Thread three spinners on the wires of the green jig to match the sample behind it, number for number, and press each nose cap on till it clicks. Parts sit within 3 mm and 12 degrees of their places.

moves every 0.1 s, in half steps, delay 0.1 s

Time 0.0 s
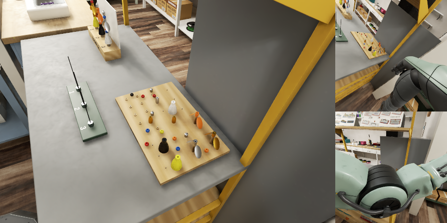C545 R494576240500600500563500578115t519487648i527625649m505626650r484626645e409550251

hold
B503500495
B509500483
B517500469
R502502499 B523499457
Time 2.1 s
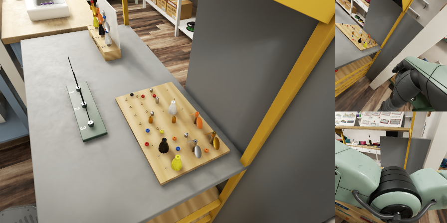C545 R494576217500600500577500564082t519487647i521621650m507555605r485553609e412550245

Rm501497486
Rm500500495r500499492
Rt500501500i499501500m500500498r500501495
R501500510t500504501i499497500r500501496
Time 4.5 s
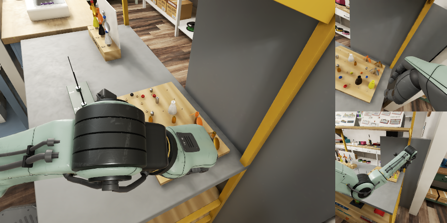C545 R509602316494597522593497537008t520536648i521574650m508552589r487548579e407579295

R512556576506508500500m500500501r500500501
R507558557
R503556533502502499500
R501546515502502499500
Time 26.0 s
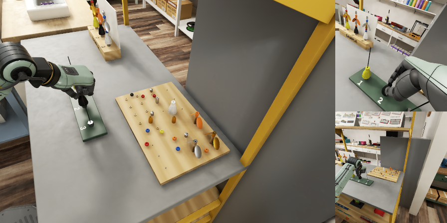C545 R428621385486596523577496563007t520539649i521575650m509554577r487551568e349600304

Ri500502500m500499509r500497508
R500498500m500500505r500498507
R500488500i500499500m499500503r500500505
R500472500m499500503r500500504
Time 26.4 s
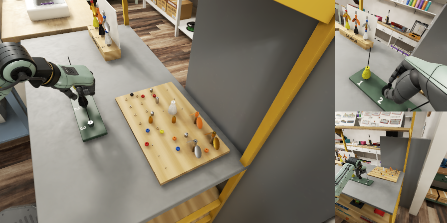C545 R428620385486596523577496563011t519535649i521578650m508552584r487548577e349600305

R500450500
R500432500m500500503r500500501
R500412500m500500503
R502402499
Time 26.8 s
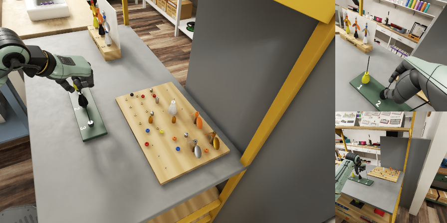C545 R428606385487596523577495563010t519535649i521578650m508552588r487548580e355599308

R509398501m500501502
R522406501
R555438500498504501500
R588472497498508501500
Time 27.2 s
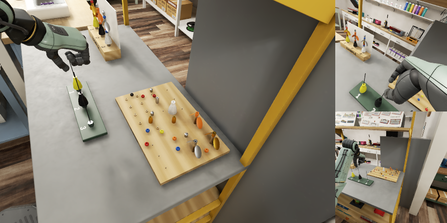C545 R434587385487596523578495562011t519535649i521577650m508552589r487548580e370596317

R601500497500508500500
R603516498500510500500
R601524497500510500500
R601528497499510498500
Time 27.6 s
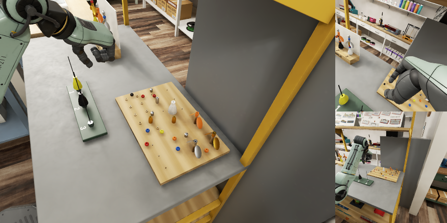C545 R454588384487596523582497558011t519535649i521577650m508552590r487548580e382591320

R599534497499510496500
R599536497499510496500
R599538497501510497500
R597538498501510497500
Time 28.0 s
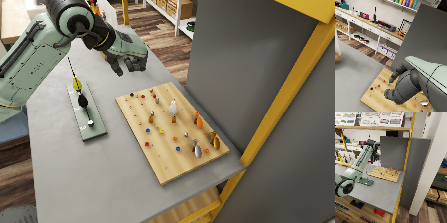C545 R478597384489597524586497552011t519535649i521577650m508552590r487548580e392586322

R597540498499510496500
R594542497499510496500
R588546497499510496500
R580550498501508496500
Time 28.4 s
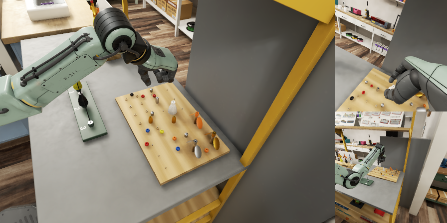C545 R497604383490597524588497547011t519535649i521577650m508552590r487548580e403579323

R561550498501506497500
R540548499501506497500
R519540500
R504528501
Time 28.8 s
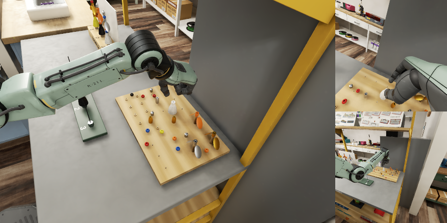C545 R509615383491597524590497543011t519535649i521577650m508552590r487548580e408575324

R498514501
hold
hold
R500502500
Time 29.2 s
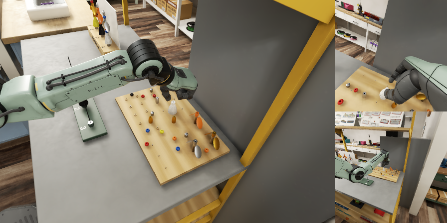C545 R509617383493597524590496543011t519535649i521577650m508552590r487548580e407576324

hold
hold
hold
R500508500
R500518500
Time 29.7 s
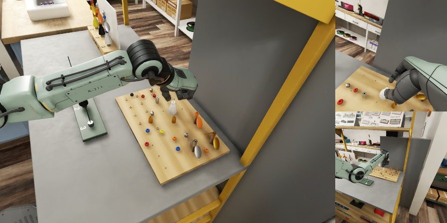C545 R509618383493597524590496543011t519535649i521577650m508552590r487548580e407576324

R500526500
R500528500
R500526500
R500518500t500501500i500499500
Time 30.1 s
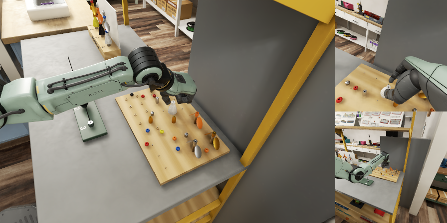C545 R509623383493597524590496543011t519535649i521577650m508552590r487548580e407576323

R500510500t500505500i500496500
R500504500
Rt500504500i500495500
Rt500504500i501495500
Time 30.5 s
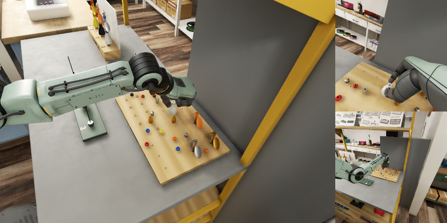C545 R509625383493597524590496543004t520540649i521573650m508552590r487548580e407576323

Rt500504500i501495500
Rt500504500
Rt500503499i500496499m500500499
Rt501508497i501491497m500500496r500501497
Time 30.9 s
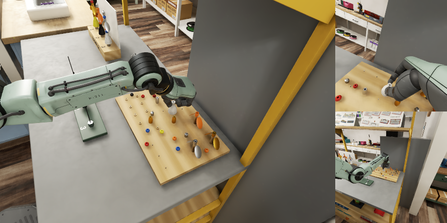C545 R509625383493597524590496543001t520541649i522571651m508552590r487548580e407576323

Rt501512495i502487495r500500496
R500490500t501512496i502488496m500500496
R500478500t501513496i502488496m500500496r500500497
R497458499m500500496r500500497
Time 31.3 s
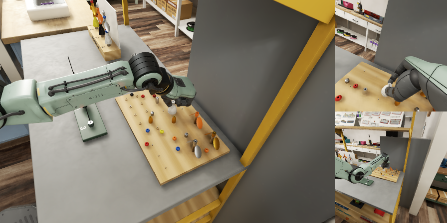C545 R509624383493597524590496543000t520542648i522569650m508553585r487548576e407576323

R490444497m500500496r500500497
R475428494498500501500m500500496r500501497
R456420488r500501497
R436422482500500500500m500500497r500501497
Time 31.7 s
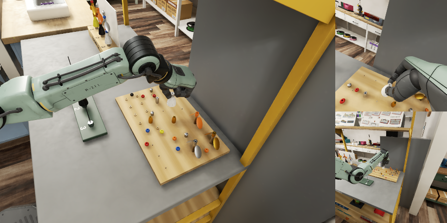C545 R505610382493597524590496542000t520542648i522569650m508553580r487549572e404579323

R424432478m500501497r500501497
R418440478499502503500
R414446477
R411450476m500500499r500502499
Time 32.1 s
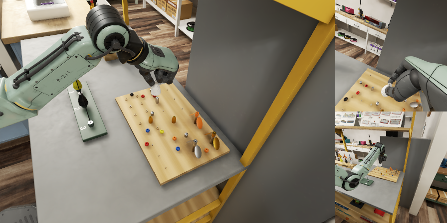C545 R488596377495597524591495541000t520542648i522569650m508554577r487550568e394586320

R410450474499500503500
R410452474
R409456475499500504500
R406460474499502504500
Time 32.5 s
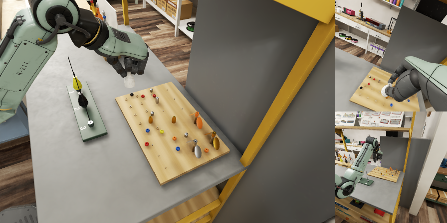C545 R466584371495597524592495540000t520542648i522569650m508554576r487552568e386590318

R406466474
R406476474
R413488475499500503500
R431512480
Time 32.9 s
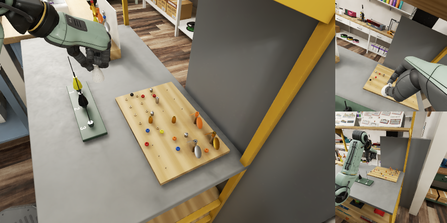C545 R448578365495597524592495538000t520542648i522569650m508554576r487552568e376594315

R455530486
R477534495
R491526499
R498514501
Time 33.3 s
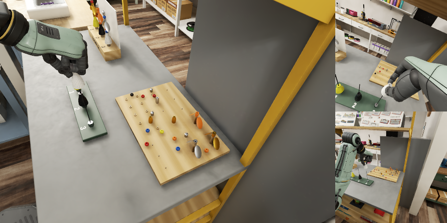C545 R440584363495597524592496538000t520542648i522569650m508554576r487552568e367597311

R500504500
hold
hold
hold
hold
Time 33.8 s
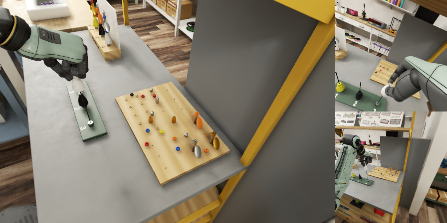C545 R440585363494597524592496539000t520542648i522569650m508554576r487552568e366597311

hold
R502500499503500497500
R502502499506500494500
hold
hold
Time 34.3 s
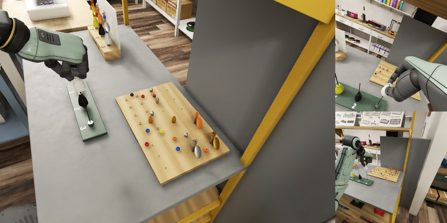C545 R440585363497596527592493538000t520542648i522569650m508554576r487552568e364598310

R500506500
R500512500
R500514500
R500518500
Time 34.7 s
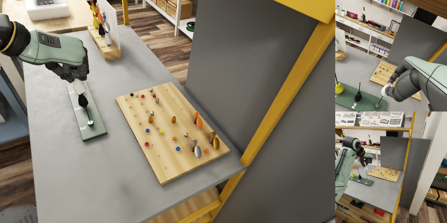C545 R440588363497596526592493538000t520542648i522569650m508554576r487552568e362598309

R500526500
R500538500
R500556500
R500572500
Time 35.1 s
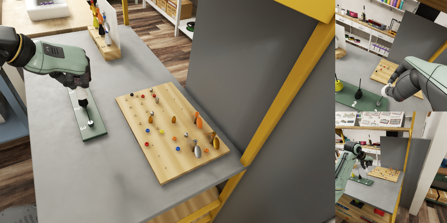C545 R440598363496596526592493539000t520542648i522569650m508554576r487552568e356599306

R499580498
R499580498
R500574500
R500564500
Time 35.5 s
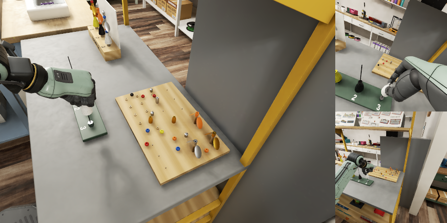C545 R440615363496596526592493539000t520542648i522569650m508554576r487552568e346600302

R500548500
R500532500
R500516500
R498508501
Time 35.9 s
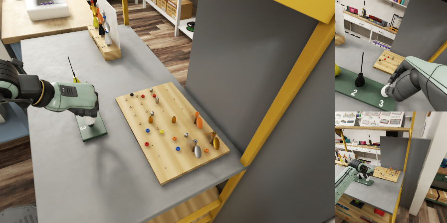C545 R440621363497596526592493538000t520542648i522569650m508554576r487552568e342600300

hold
R500500500
Rt502512497
hold
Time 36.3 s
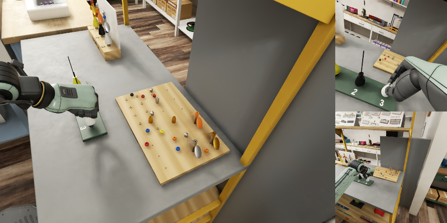C545 R440621363497596527592493538000t520542648i522569650m508554576r487552568e342600300

hold
Rt501505499i500498500
Rt500489502i498520503m500500502r500499502
Rt500469504i498534503m500499509r500498505
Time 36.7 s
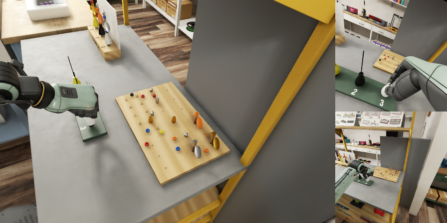C545 R440621363497596527592493538003t521541649i521573651m508554576r487552568e342600300

Rt497453501i497542500m500499511r500497508
Rt500460497i500527498m500499506r500499507
Rt500473495i501522495m500500506r500499507
hold
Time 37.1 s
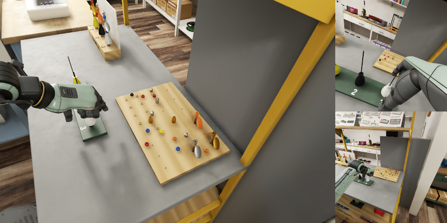C545 R440621363497596527592493538073t520492649i519616651m508552587r487549577e342600300

Rr500499503
hold
hold
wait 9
R500488500t500502501i500492502
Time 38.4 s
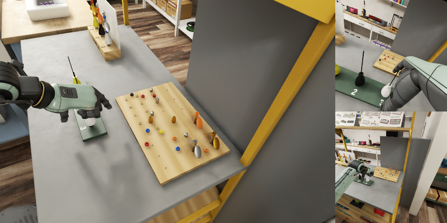C545 R440621363497596527592493538083t520487647i520625648m508553590r487548580e342600300

R500472500t500505501i500489501
R500450500t500509501i500487501
R500430500t500511501i500489500
R502412499t500510500i500490500
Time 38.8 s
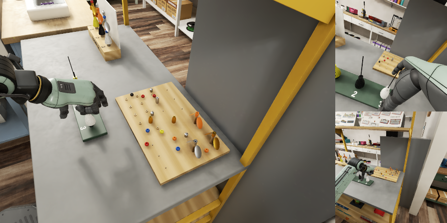C545 R440613363497596527592492538070t520493648i520612650m508553590r487548580e346600302

R503402501t500507499i500489496
R510396503498504501500t500505499i500489491
R522400503496508499500t500507500i501490486
R549424508493514498500t500508500i502491485
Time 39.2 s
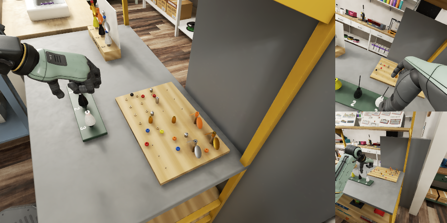C545 R441591363498597526593492536052t520503649i520596643m508553590r487548580e362598309

R574452512489524500500t500509495i502492490
R589492513487530498500t500511487i501491495
R594524514485530499500t501511482i501490499
R590544515485530499500t502510485i501495500
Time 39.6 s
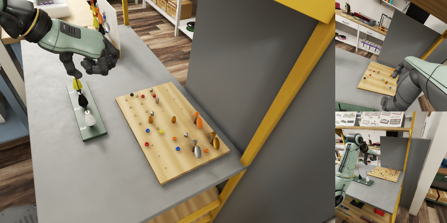C545 R458585365503598518598494519032t520517641i522584630m508553590r487548580e377593318

R586554515486528496500t502509492i501495500
R581564512486526496500t501510497
R575572510489526498500t500508499i500497500
R567580510490524497500t500504499
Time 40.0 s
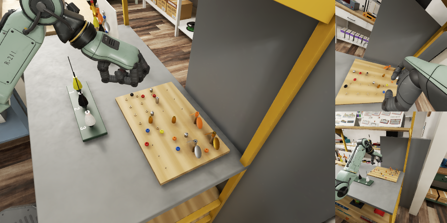C545 R477597367505600506600495499017t522529629i524578630m508553590r487548580e383590324

R556586510491520499500t500502500
R541590507493514498500t500502500
R527592503495508498500
R513580502t500501499i500498499m500500499r500500499
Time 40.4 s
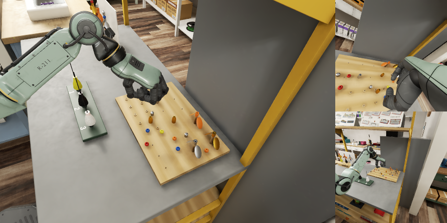C545 R489618369505600499599495485012t522534629i523577631m508553590r487548580e385588326

R506564500499502498500t500501500i500500499m499500500r500500499
R501548497t500501500i500499500
R497532499t500503499i500497499m500500498r500500498
R498516501t501505498i501495498m501500496r500500496
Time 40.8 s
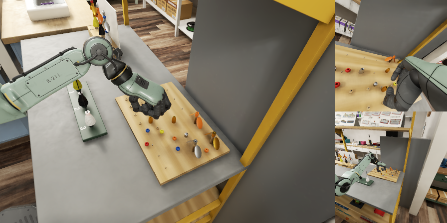C545 R490628369505600499599495484011t522535629i524576630m507552590r487548579e384589326

Rt500501500i500501500m500500501r500500501
Rt500499501m500500502
Ri499504502
hold
